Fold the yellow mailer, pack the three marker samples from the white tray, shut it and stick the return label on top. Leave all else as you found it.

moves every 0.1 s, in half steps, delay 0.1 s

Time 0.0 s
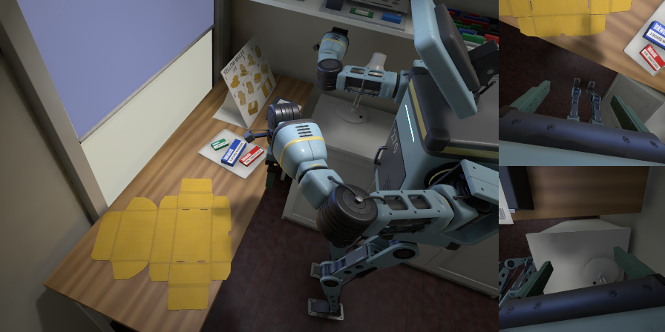C548 R613707592501600500522500598110e589657517 L531681411499600500522500598110e557629339

hold
B501501500
B504504501
B508509501
B513514502
B517518503
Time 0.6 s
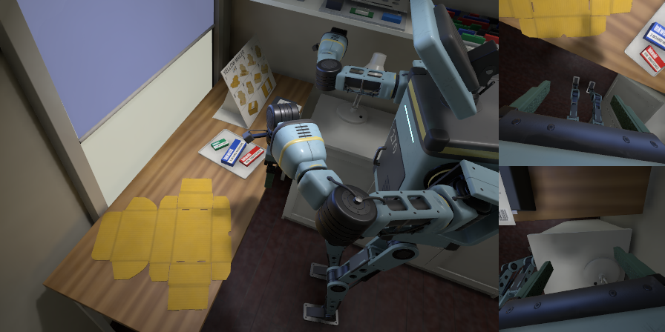C548 R611707590500600500521500598110e587657516 L530680410499600500521500598110e555629337

B520522503
B523525503
B525528504
B528532505
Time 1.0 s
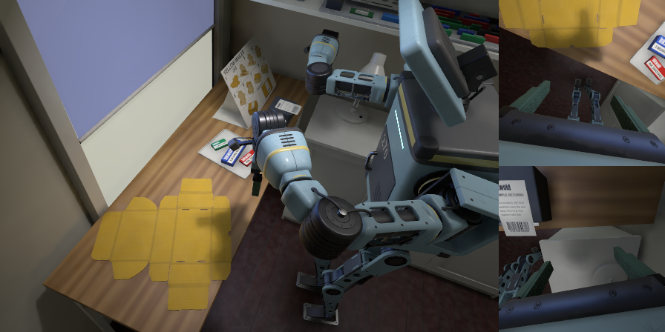C548 R599707583501600500520500598110e576657508 L519681402499600500521500598110e546629329

B530534505
B532536505
B534537505
B534537506
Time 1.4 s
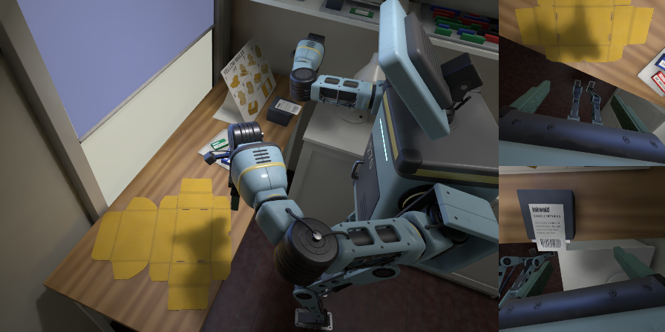C548 R581707570501600500519500598110e559657496 L503681388499600500519500598110e531629316

B534537506
B534537505
B533537505
B532536505
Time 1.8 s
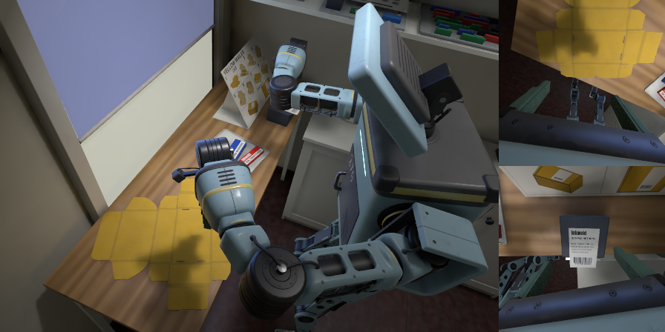C548 R560707556501600500517500598110e540657481 L486681373499600500517500598110e515629301

B530533505
B528530505
B525527504
B522524503
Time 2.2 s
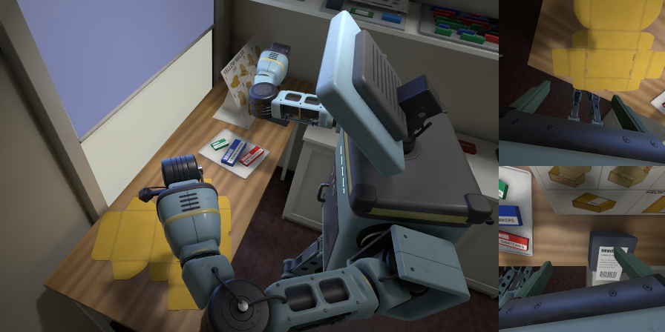C548 R542707543501600500516500599110e523657468 L470681358500600501516500599110e501629287

B519521503
B515517503
B511513502
B507508501
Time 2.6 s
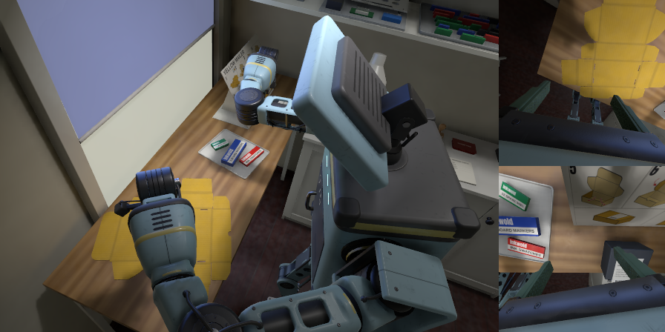C548 R530707535501600500515500599110e512657459 L460681349500600501515500599110e492629279

hold
hold
hold
hold
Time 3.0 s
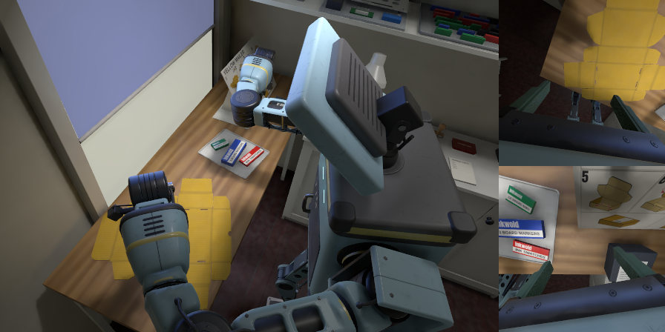C548 R528707533501600500515500599110e510657457 L459681348500600500515500599110e490629277

hold
hold
hold
L503504505502496498500
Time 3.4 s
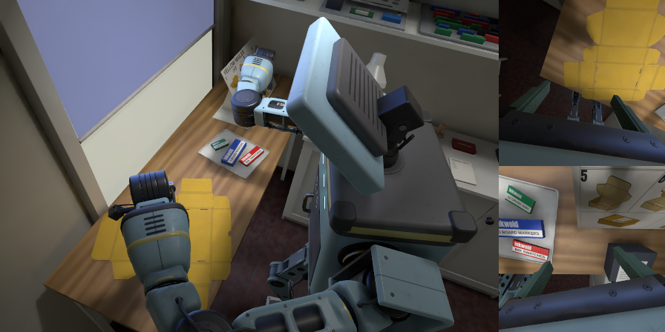C548 R528707533501600500515500599110e510657458 L459681348499600500515500599110e490629277

L504508509507492497500
L506514511509486496500
L509518514511480494500e502504492
L513520519516476493500e502504490
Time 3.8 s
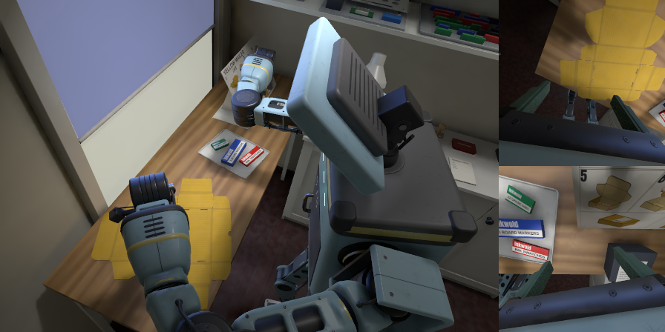C548 R528707533501600500515500599110e510657458 L460682349501600504509496600110e490630276

L515522525518470489500e502510488
L517526528521466486500e502516488
L518526530522460482500e503516484
L520526533525454478500e504518482
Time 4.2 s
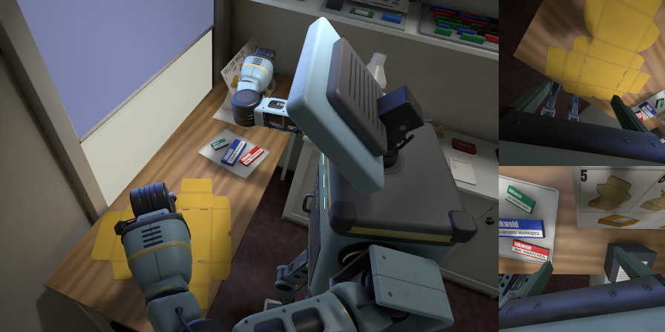C548 R528707533501600500515500599110e510657458 L463687355507598518486483597110e490632274

L522526535525450474500e506520481
L521520537526446471500e506520481
L519520538527442467500e508522479
L517520536526438460500e508526479
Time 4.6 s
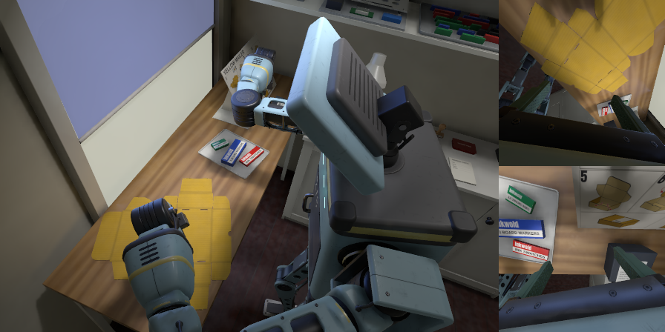C548 R528707533501600500515500599110e510657458 L467692362513590540447472580110e492636270

L513512535527434456500e511524476
L510512533526432450500e509526475
L505510527527430446500e511526476
L498506522526430442500e513524474
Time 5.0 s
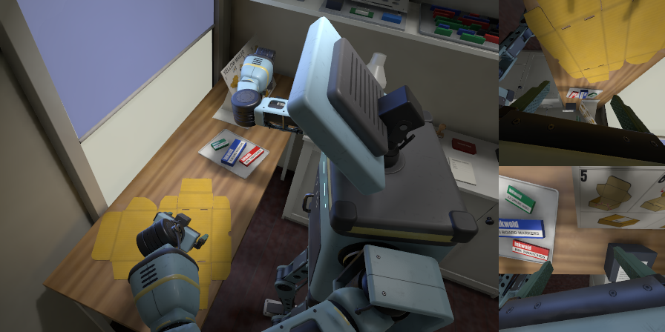C548 R528707533501600500515500599110e510657458 L470696370515575565409485539110e493641265

L493504517527428438500
L488508510527428436500
L481508502525430436500
L474510495525430434500
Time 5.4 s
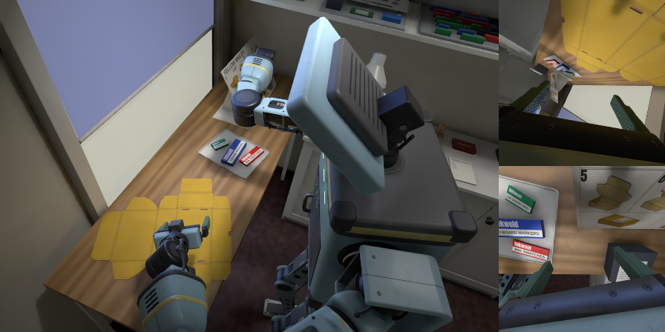C548 R528707533501600500515500599110e510657458 L469697374504555584405527487110e496647260

L472514486527432434500
L470518478529434434500
L467520471529436436500
L468524465526438440500
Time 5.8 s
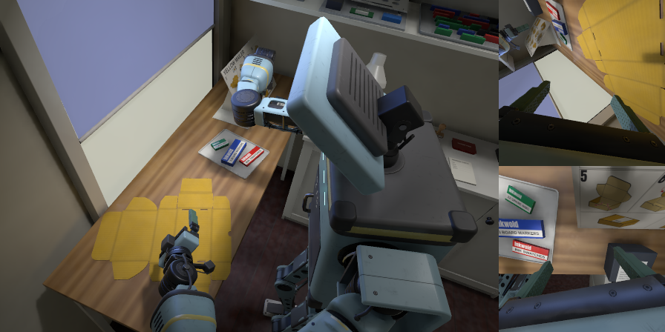C548 R528707533501600500515500599110e510657458 L463700371483539590446573458110e500651255

L469528459525440444500e516514481
L472530454527444448500e516514481
L477530453526446452500e516512483
L479530451525450456500e515510485
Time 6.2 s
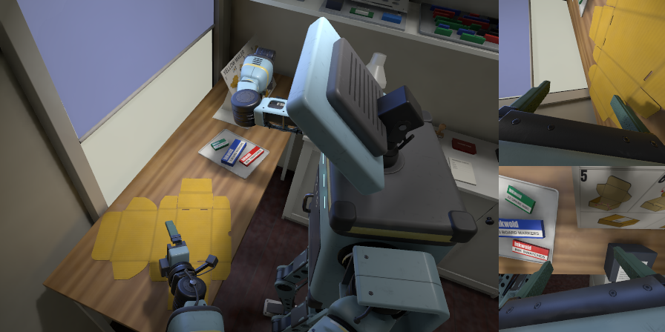C548 R528707533501600500515500599110e510657458 L456706362459534584503593464110e504655250

L483528454524454462500e513508486
L487530455519460467500e513508488
L490528457516464473500e510508490
L493522462514468478500e510504492
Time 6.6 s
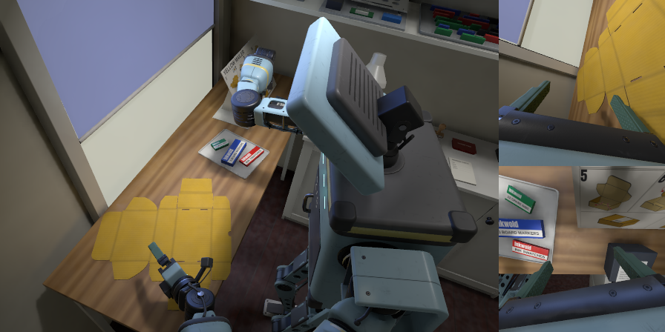C548 R528707533501600500515500599110e510657458 L452713352441535573540591488110e507657247

L496522469512474480500e507506493
L497514475511480486500e505502495
L498512481506486491500
L498504491503492496500
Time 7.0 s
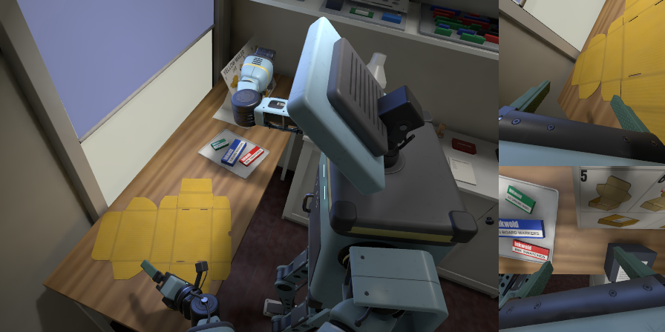C548 R528707533501600500515500599110e510657458 L451717345433538564554584506110e509658246

hold
hold
hold
R525488529520488480470 L498500500505484487460
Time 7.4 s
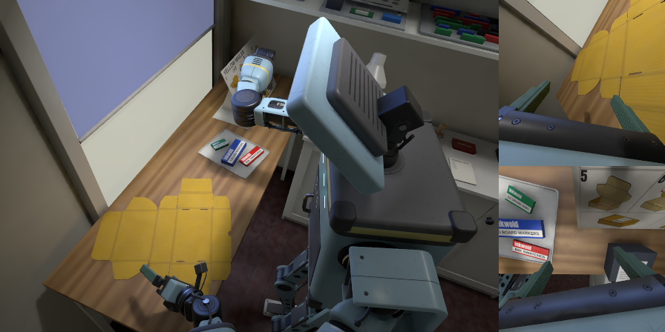C548 R528707533501600500515500599110e510657458 L451718344431538562555583509110e509658246

R549474561541476457500 L498500500509466475460
R550462567545472450500 L500502500510458471460
R542452564543470449500 L500504500510456469460
R533442560543468447500 L498502500510456469460
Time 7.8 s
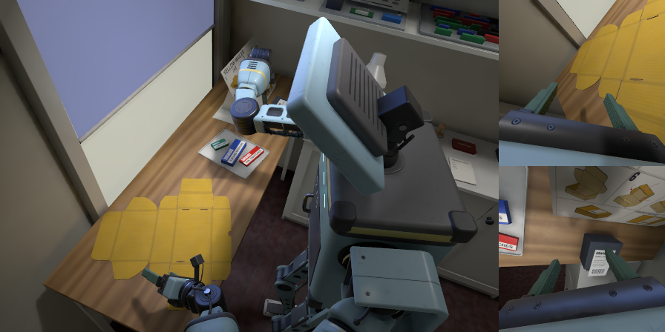C548 R536702543523594524497476597080e510665454 L451718344426546550563573526077e505657249

R522436553543468445500 L500502500510458471460e473492533
R507430544542468445500 L500502500510458471460
R497428536539470447500 L500502500510458471466
R487426526537470446500 L498502500510458471500
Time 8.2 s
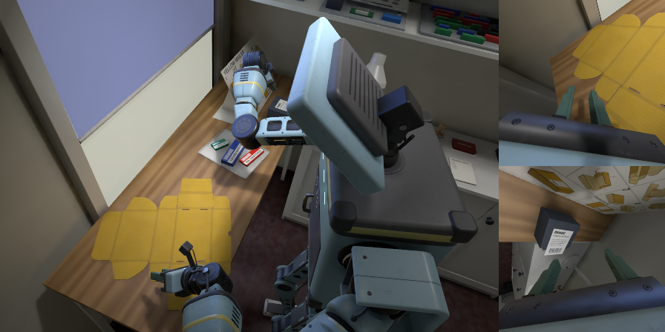C548 R541688555546567559461456581080e514678449 L451718343425559530565556552019e500657256

R476426518537468446500 L498502500510458469500
R462426507538468444500 L500502500510458469500e479494533
R453426499538470444500 L498502500510458471500
R444432487538468444500 L498502500510458471500
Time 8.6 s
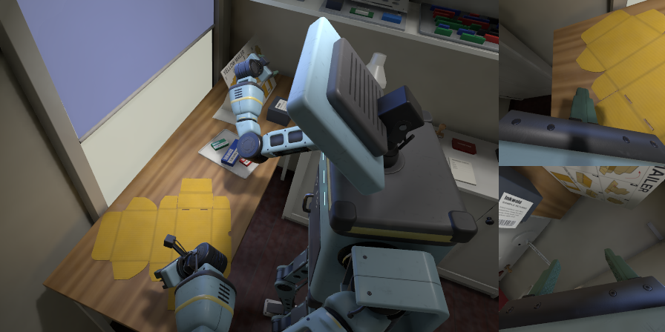C548 R536672558548527583427460555080e520691444 L451719343434574512555536575000e496656263

R436436475538468444500 L500502500510458471500
R426446463538468444500 L500502500510458469500
R422452452538470444500 L498502500512458470500e489496524
R422464442537470446500 L498502500512458472500
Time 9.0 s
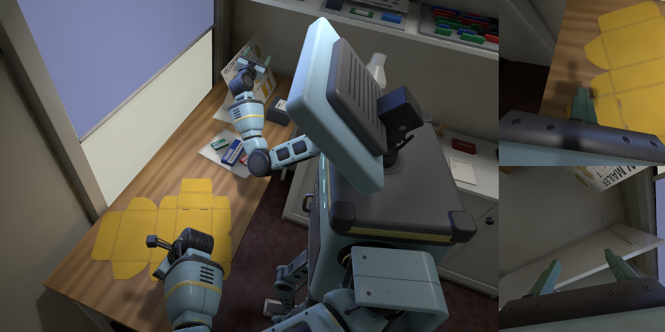C548 R521658553529485595405485527080e530705439 L450719343450587500534520592000e493657269

R420472433539468449500 L498502500510458471500
R420482421539468449500e588554499 L500502500510458471500
R420490411541468449500 L500502500509460473500
R424498401540468451500 L500502500505476483500
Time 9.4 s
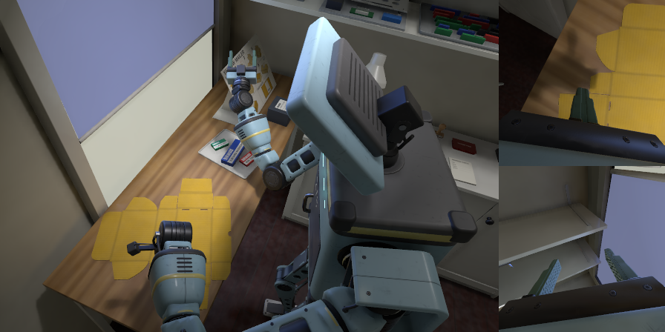C548 R503652538495454589402520504080e546716436 L450720343471596495506507600000e491657274

R431506397540468455500
R440510392539468459500
R446514391536468460500 L500498500500500500500
R455518389538468463500
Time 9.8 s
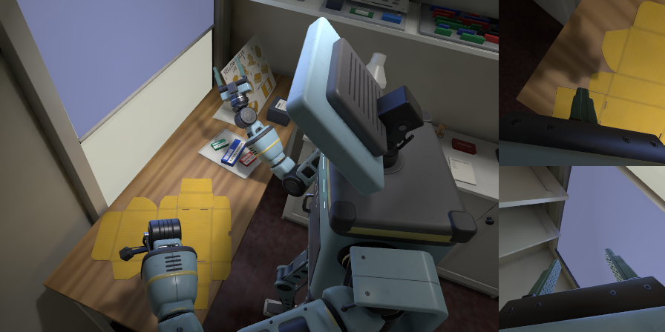C548 R488653516457439567415553493080e566724439 L450720343479598495496504600000e490658275

R458522384540466465500
R465526381540466465500
R471526380539466467500
R475528379541466469500
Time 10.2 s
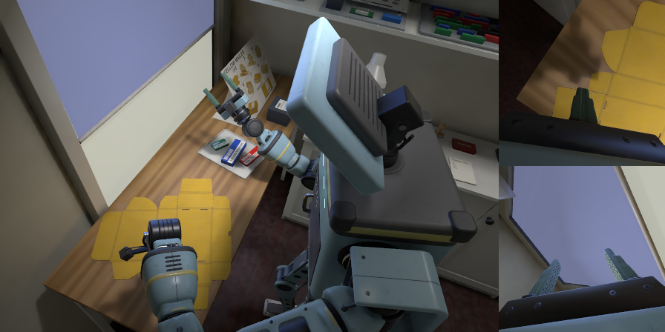C548 R479659491427441535435576493080e584724448 L450720343480598495495504600000e490658275

R479530380542468472500
R479534380546468472500
R481536382548466475500
R480542386554466476500
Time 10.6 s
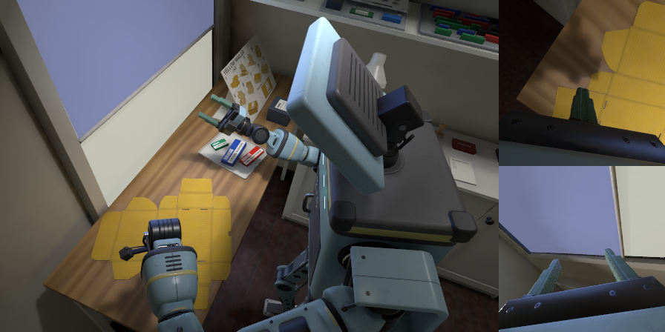C548 R474666464411454499454589506080e595718463 L450720343480598495495504600000e490658275

R477552389558468477500
R473558401561470480500
R467564408565470482500
R465566422565470489500
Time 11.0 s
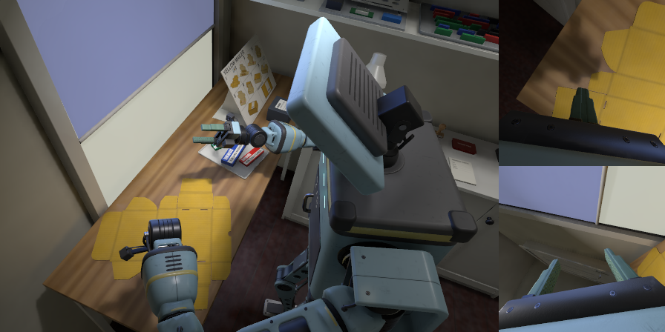C548 R469677440410478463465587534080e591705483 L450720343479598495495504600000e490658275

R466566436563470490500e411406568
R467564449558472493500e414420544
R471556453552472496500e421448519
R471556453552472496500e427476496
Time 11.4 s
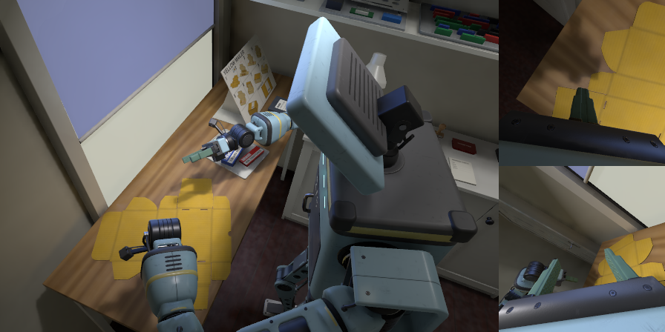C548 R462692425420507441460568562080e573688496 L450720343479598495495504600000e491658275

R472558447555464499500e423494479
R471560443559458500500
R476560444557454499500
R480552447555452503500
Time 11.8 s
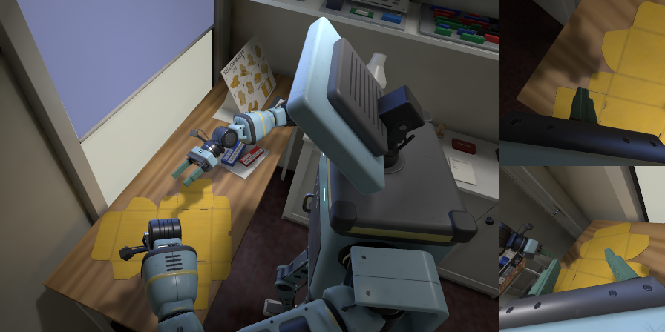C548 R456706414437535430443541571080e556686493 L450720343480598495495504600000e490658275

R487546455553450502500
R492542460553448502500
R494534466551446502500
R499528473549444502500
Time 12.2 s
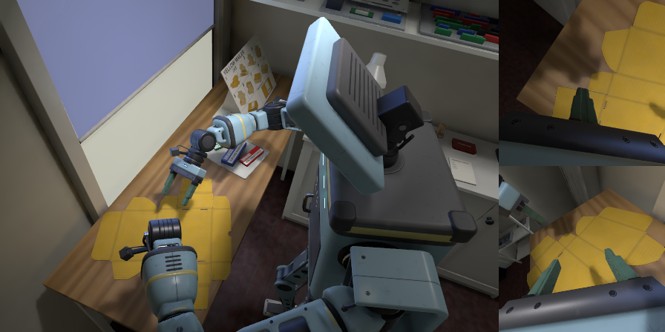C548 R453716404464562430418513555080e538683483 L450720343479598495495504600000e490658275

R499518484547446501500
R500510492545446501500
R502502500545446499500
R503496507542452496500
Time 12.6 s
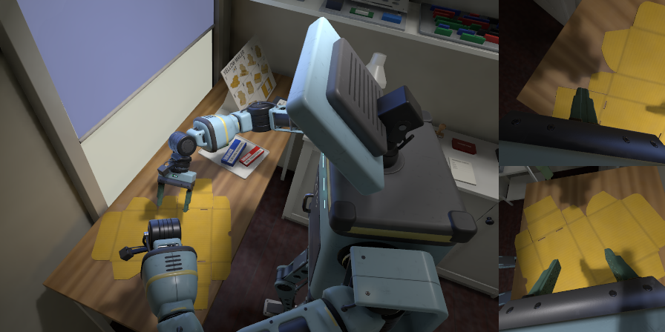C548 R452720400490584446402500518080e523676471 L450720343480598495495504600000e490658275

R501494506525470497500
R499498504
R500502502502500500500
L500500500
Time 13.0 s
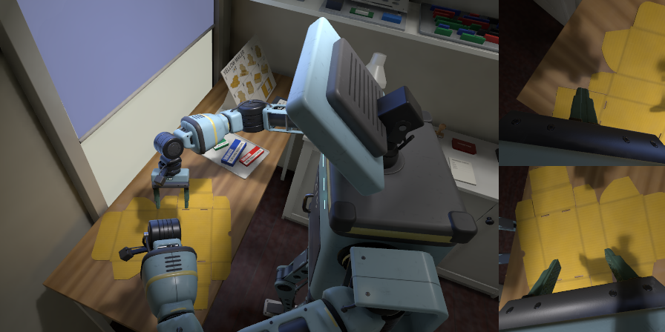C548 R453719401502593462400500495080e516669464 L450720343480598495495504600000e490658275

hold
hold
R498506498 L500506500
R493542486 L500540502
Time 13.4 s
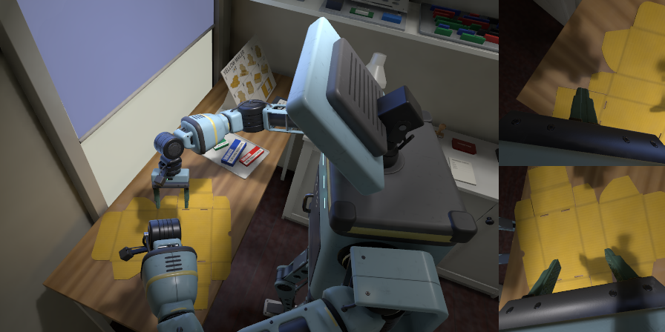C548 R453719401502593463400500495080e516669464 L450720343480598495495504600000e491658275

R484582476e491528462 L500578502
R483602474e493534452 L500596500
R484594480e497534453 L498588498
R492568488 L500560500
